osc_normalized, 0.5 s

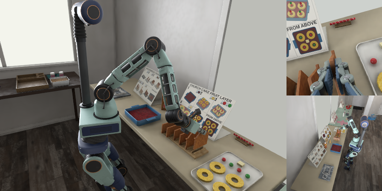R 545 -226 157, 79 23 -58, 28 -96 1, 7. Base. Camera -36 -967 731, 27 88 -38, 96 -27 3

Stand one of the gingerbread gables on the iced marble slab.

[0.463, 0.167, 0.464, 0.000, 0.000, 0.000, 1.00, 0.000, 0.000, 0.000]
